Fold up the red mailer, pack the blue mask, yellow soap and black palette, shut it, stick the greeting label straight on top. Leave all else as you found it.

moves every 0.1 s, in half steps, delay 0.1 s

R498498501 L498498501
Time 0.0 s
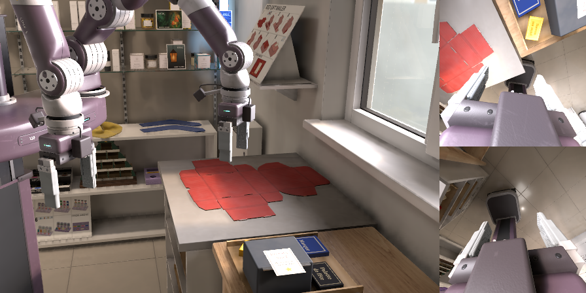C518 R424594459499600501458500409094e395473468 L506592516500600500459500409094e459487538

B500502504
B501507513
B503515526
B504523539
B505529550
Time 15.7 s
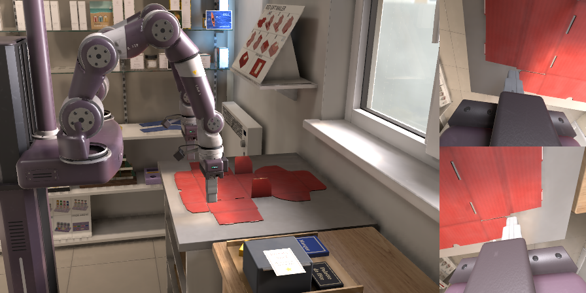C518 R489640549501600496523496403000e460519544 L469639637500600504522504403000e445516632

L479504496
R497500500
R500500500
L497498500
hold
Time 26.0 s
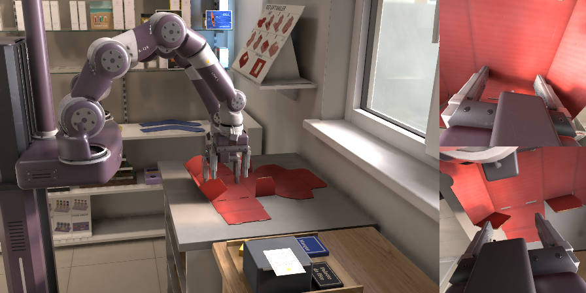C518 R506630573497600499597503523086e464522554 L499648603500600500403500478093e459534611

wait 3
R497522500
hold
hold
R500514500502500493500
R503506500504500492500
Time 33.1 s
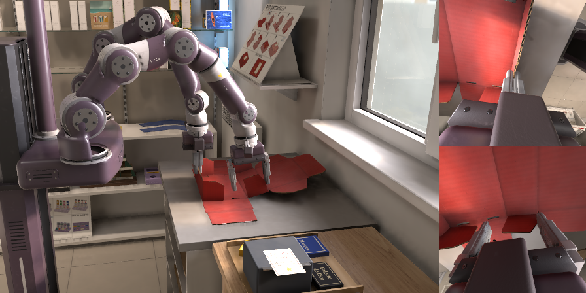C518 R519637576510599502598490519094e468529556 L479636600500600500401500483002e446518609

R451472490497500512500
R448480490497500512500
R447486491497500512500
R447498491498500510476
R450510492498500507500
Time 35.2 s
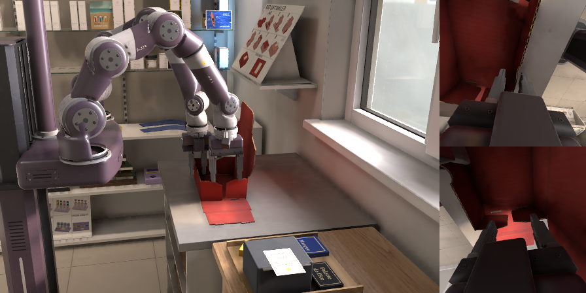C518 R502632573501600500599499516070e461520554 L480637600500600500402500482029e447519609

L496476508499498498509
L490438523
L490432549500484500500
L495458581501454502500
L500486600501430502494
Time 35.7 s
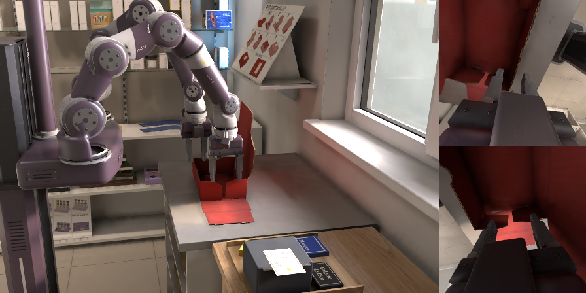C518 R501632573500600500599500516070e461520554 L479627608501600500404500472038e441512614

L501498607501422502500
R494514499 L501502607501422502491
L503502606503422500500
L507506602504422499491
L515512598504422499500
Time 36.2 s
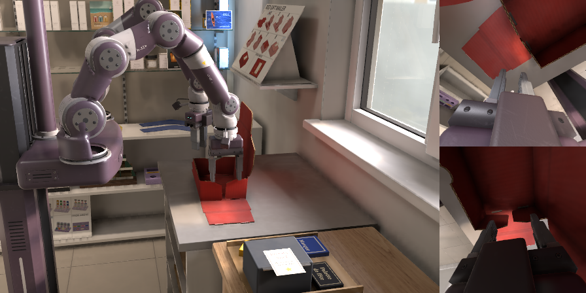C518 R501632573500600500599500516070e461520554 L480627638500600500452500412019e441512632

L521516596504422499490
L521518596506422498500
L519536585507434499492
L519564565507456499500
L513564541507478499500
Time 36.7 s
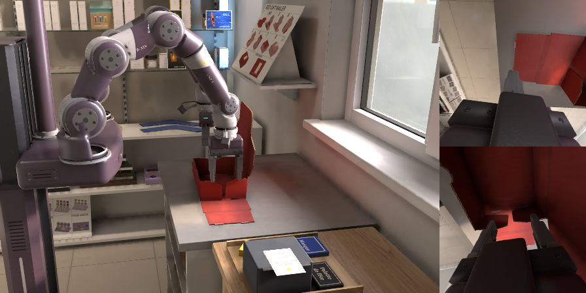C518 R501632573501600500599499516070e461520554 L485634660499600503509503400000e446519643

L504534517504492499500
hold
hold
hold
hold
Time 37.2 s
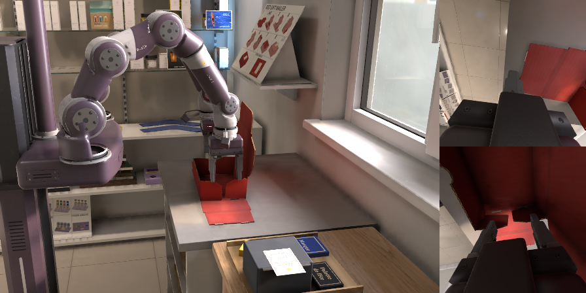C518 R501632573501600500599499516070e461520555 L486641663499600505515505401000e450525647

L502500499
L500500497
hold
hold
hold
L499518496
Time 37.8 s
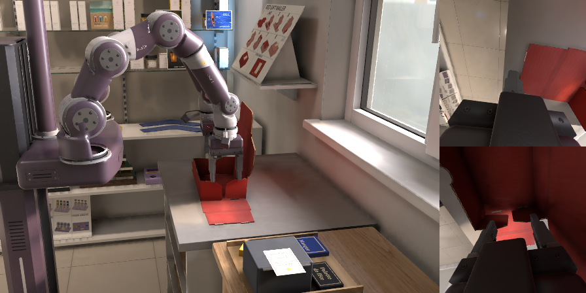C518 R501632573501600500599499516070e461520554 L487641663499600505515505401000e451526647

L499536493
L501538492
L499528493
L500516487
L502504483
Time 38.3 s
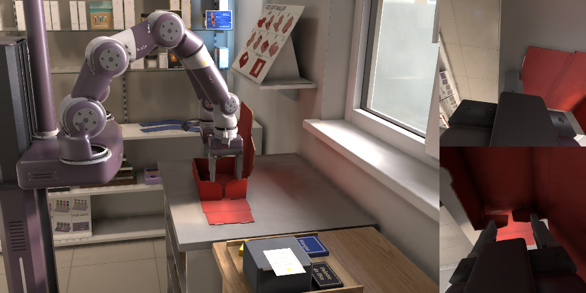C518 R501632573501600500599499516070e461520554 L487648662499600505515505401000e454531647

L500504484
hold
L499500493
L499496493
L499492493
L499486493
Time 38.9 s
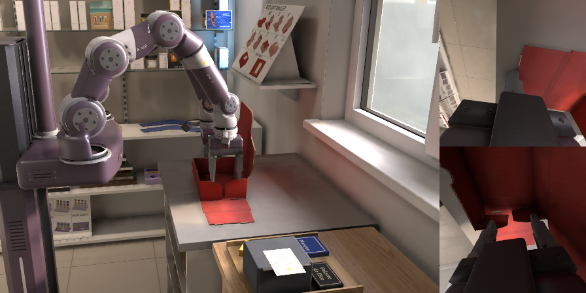C518 R501632573500600500599500516070e461520555 L487648660499600506515506401000e454531645

L498480491
L500476490
L500472484
L502468480
L502464473
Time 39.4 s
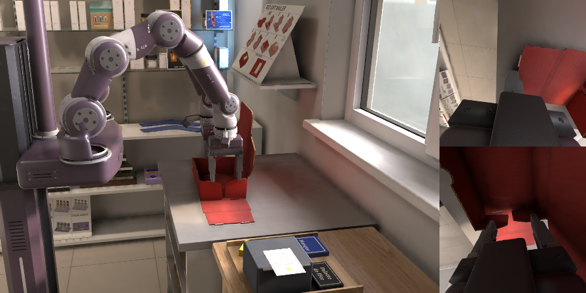C518 R501632573501600500599499516070e461520554 L487643659499600506515506401000e452527644

L504464466
L505466458
L504470461
L499486496493500501500
L493506539489500499500
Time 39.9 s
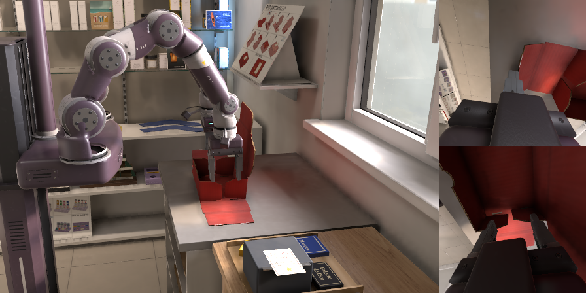C518 R501632573501600500599499516070e461520555 L488633652499600506515506401000e448520639

L491526556488500497500
L490538549
L494528528497500500500
hold
hold
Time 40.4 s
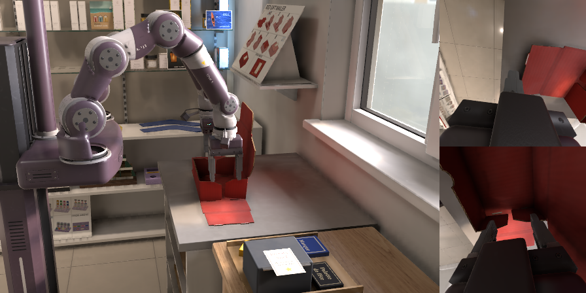C518 R501632573501600500599499516070e461520554 L487640662500600498515498401000e450525648

hold
hold
hold
L499526493499500498500
L502550486496500498500
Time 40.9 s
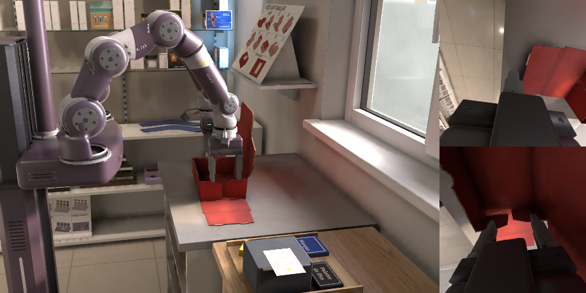C518 R501632573501600500599499516070e461520555 L486642662500600498515498401000e451527649

L502538480492502499500
L502510478486500498500
L501484479476500496500
L501470482467500494510
L501468482461500493509
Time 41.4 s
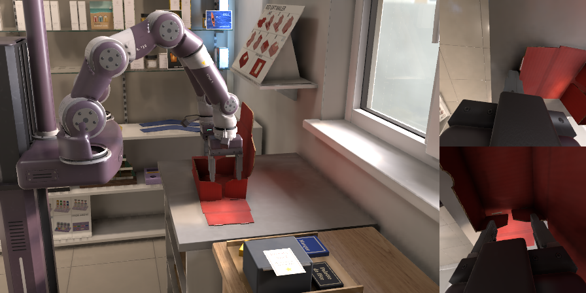C518 R501632573501600500599499516070e461520554 L487644657503598480514480403001e451530652

L503474475462500494516
L505478465469500494500
L508480455478500495515
L505486452488500494500
L506490454492500493507
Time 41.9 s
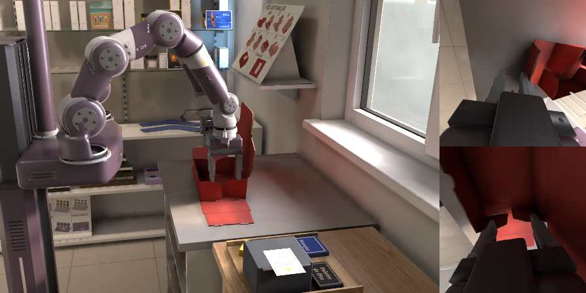C518 R501632573501600500599499516070e461520555 L488639649507590458513457411030e449530656

L507482451488502492500
L509470447484502490519
Re506508501 L508468443485502491500e500480484
L508474440488500492505
L508484437492500493500
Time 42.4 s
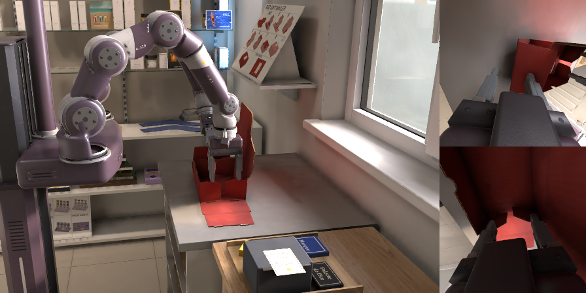C518 R501632573501600500599499516070e461520555 L491632636514585448509447416060e448526651

L506490437
L504494438497502500500
L504498438
L505502439
L505502445
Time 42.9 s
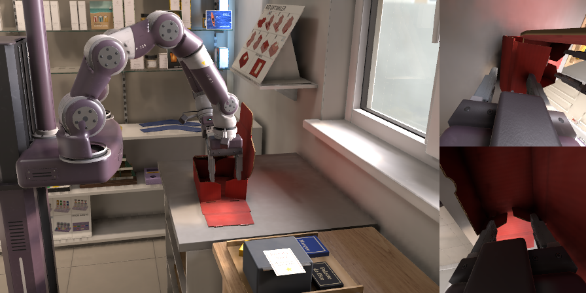C518 R501632573501600500599499516070e461520555 L493631618515583446507444417060e450523641

L503502469501500502500
L502502493504500502492
L501500504
L499500506503500500491
L499502508504500502500
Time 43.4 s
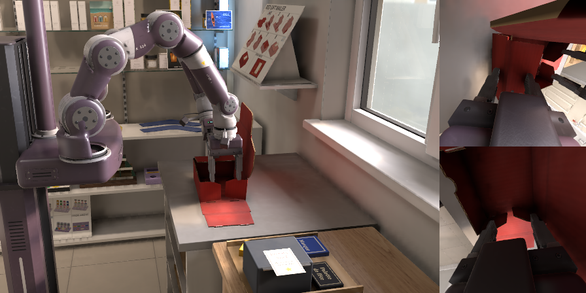C518 R501632573501600500599499516070e461520555 L493631615514584447508446416044e450523638

L501502507505500503491
L499506506517498505500
L500510503531498506493
L500512503537498508500
L500510503537498508492
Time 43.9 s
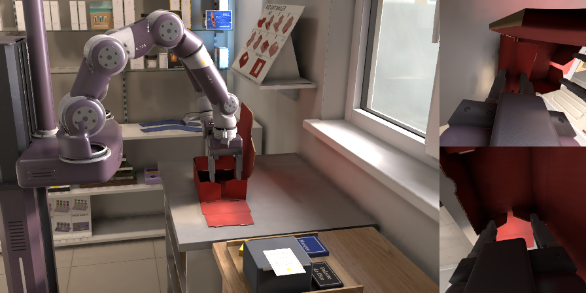C518 R501632573501600500599499516070e461520555 L493633617510593464511463408029e450520633

L500510503537498508494
L498510504537498508495
L498508507537498508494
L499506511535498505500
L499504511522500502500
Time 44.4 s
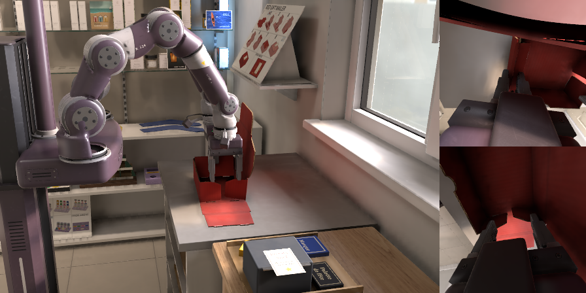C518 R501632573501600500599499516070e461520555 L493634618504600494515493401018e452519624

L499502508
hold
L498502507503500500494
hold
hold
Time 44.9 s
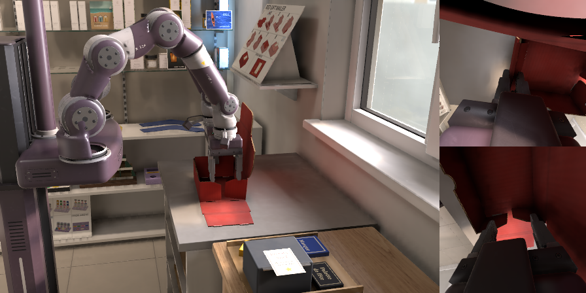C518 R501632573501600500599499515069e461520554 L493634618504600500514500401014e452519621

L498502507500500500497
L498502507500500500493
hold
hold
L498512507
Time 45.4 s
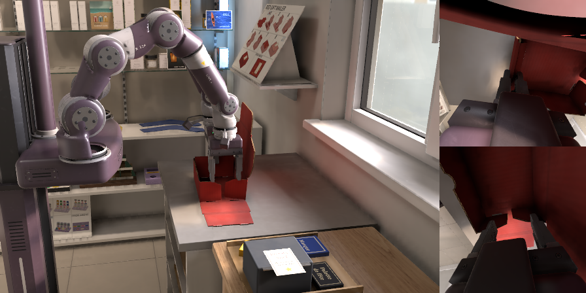C518 R501632573501600501599499515069e461520554 L493634618504600499515499401012e452519621

L496520508
L498526510
L498532510
L498536510
L496534508
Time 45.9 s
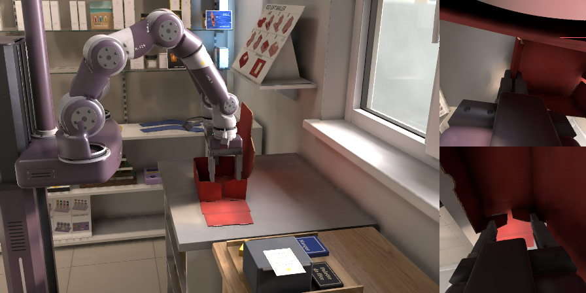C518 R501632573501600501599499515069e461520555 L493636619504600500514499401009e453521621

L496532508501500502500
L498528507
L497520505
L497510503
L497508503
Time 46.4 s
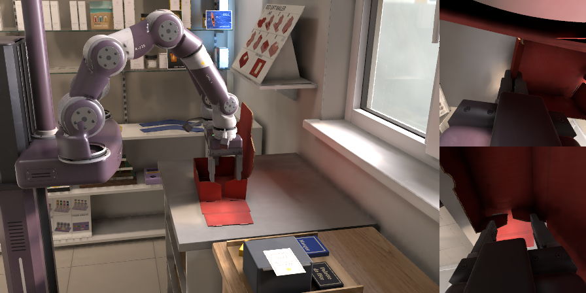C518 R501632573501600500599499515070e461520554 L493636619504600500515500401009e453521621

hold
hold
R492496493
R488480482500506503491
R496480460500534500500
R505488439500562500488
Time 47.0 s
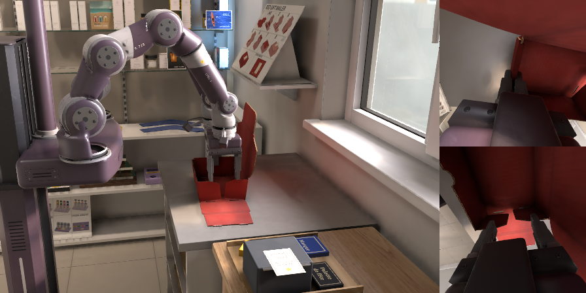C518 R500629570500600500599500510061e459517551 L493636619504600500515500401009e453521621

R510496430500574500500
R509498428500578500489
R509500428500578500500
R510502430500578500487
R510506430499578498500
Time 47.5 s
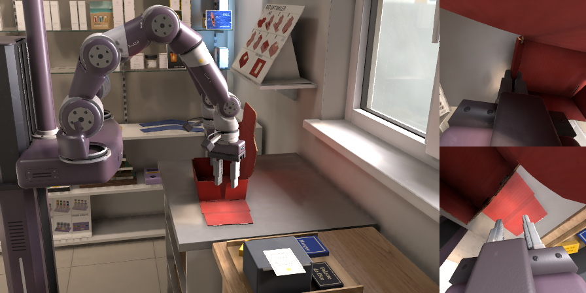C518 R502629551500600501583501444027e460516541 L493636619504600501515500401009e453521621

R510512430496576498485
R510516433496576498500
R510524433496574498489
R509544441495558497500
R506560454493538498500
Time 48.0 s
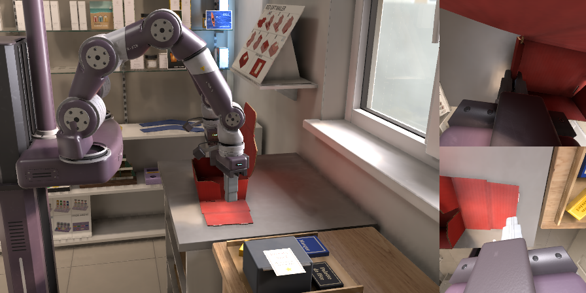C518 R505634533500600498527498404000e465521532 L493636619504600501515500401009e453521621

R503542475495520497500
R501516492
R500500500499500498500
hold
hold
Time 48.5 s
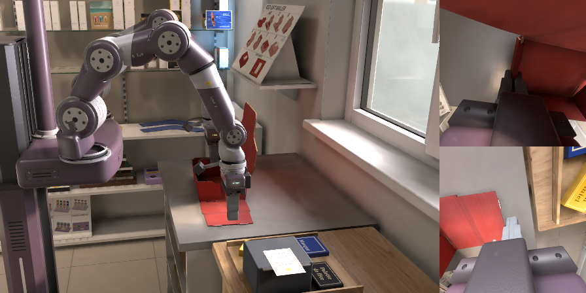C518 R505641528501600495515495401000e468525531 L493636619503600501515500401009e453521621

R498518504
R495536507
R495538507500502500500
R495530507
R497516512
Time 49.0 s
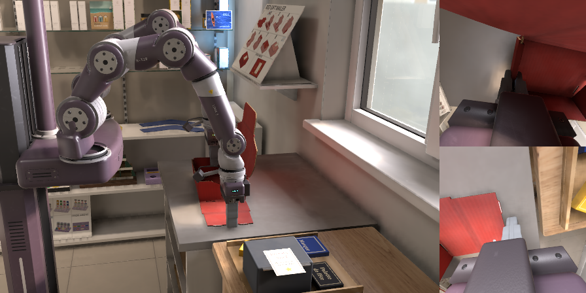C518 R505649529500600495514495401000e471530532 L493636619503600501515500401009e453521621

R497504518
hold
hold
R498500507
R498496507
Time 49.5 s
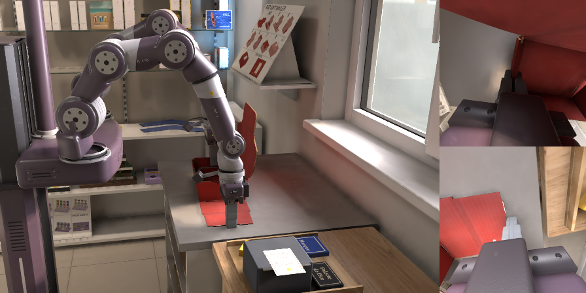C518 R504649531501600495514495401000e471530533 L493636619503600501515500401009e453521621

R498492504
R498486504
R498480504
R498476507
R497472512
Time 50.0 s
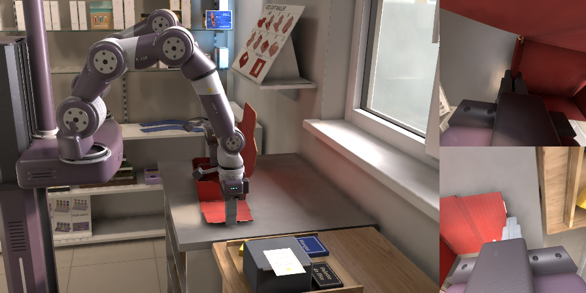C518 R504646531501600495514495401000e470528533 L493636619503600501515500401009e453521621

R495466517
R494464525
R494464533
R491464540
R493470539
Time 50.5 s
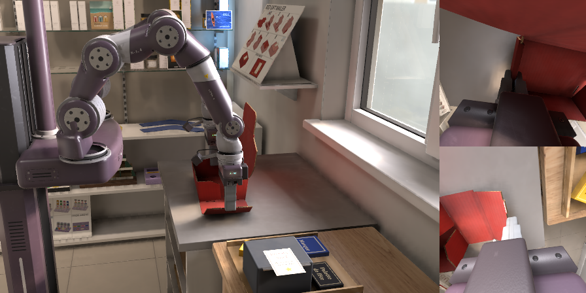C518 R504636537501600494513494401000e464520537 L493636619503600501515501401009e453521621

R498486501507498502500
R504506461511498501500
R506528444511500501500
R507540451508500501500
R503528472
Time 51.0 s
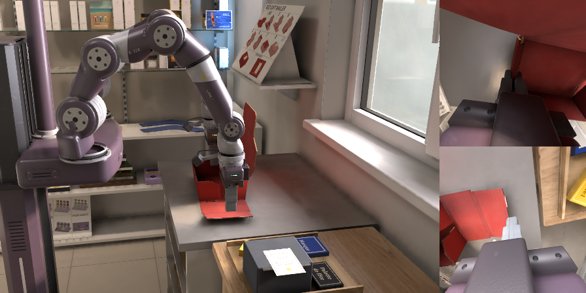C518 R505638531500600501514501401000e465521532 L493636619503600501515500401009e453521621

hold
hold
hold
R498526504501500502500
R499552508504500502500
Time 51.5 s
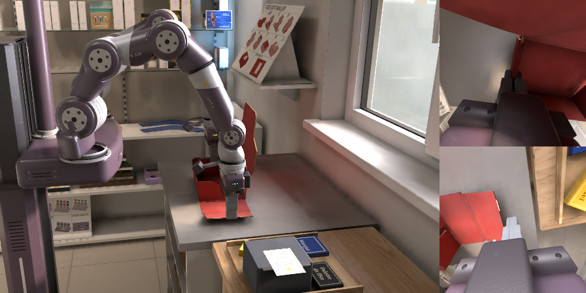C518 R505643529499600503514503401000e468526529 L493636619503600501515500401009e453521621

R497540515508500501500
R493508521513500500500
R494484518522500502500
R495470517533500506510
R498468517538500506509
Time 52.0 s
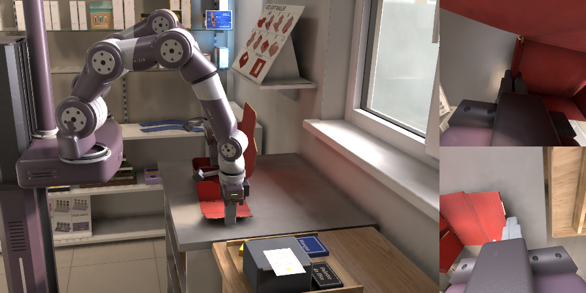C518 R504646532497599516514516402000e470529527 L493636619503600501515500401009e453521621

R495474522539500504517
R492478535532500505500
R492480545522500502513
R492488547514500499500
R491494546509498495507
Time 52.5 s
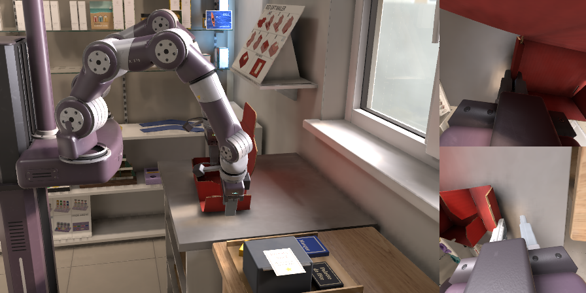C518 R503639542495590543513543411029e469528522 L493636619503600501515501401009e453521621

R492482547513498494500
R493470552519498495519
R491468553517500496500
R489474557513500497505
R489482560510498497500
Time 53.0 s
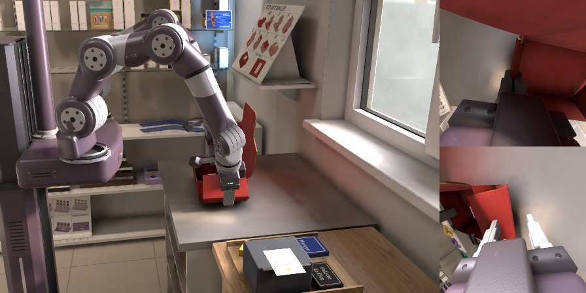C518 R501633555499584554515554417060e465525527 L493636619503600501514501401009e453521621

R488486561
R486492560
R485498558503500500500
R486502560
R490502554
